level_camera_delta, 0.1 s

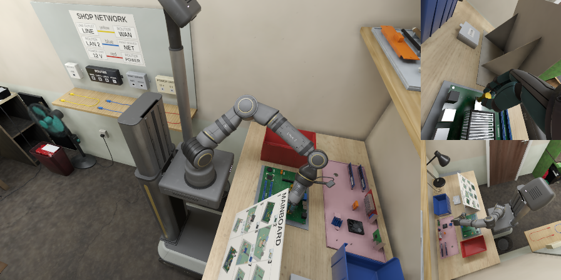R 291 768 414, 0 100 -1, -73 0 -68, 9, tips 12 28 104, 20 49 105, 5 50 105. Base. Camera 839, -2 69 72, 100 3 0

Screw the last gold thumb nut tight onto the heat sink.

R500499500501562500491t503516494i498492497m500492496
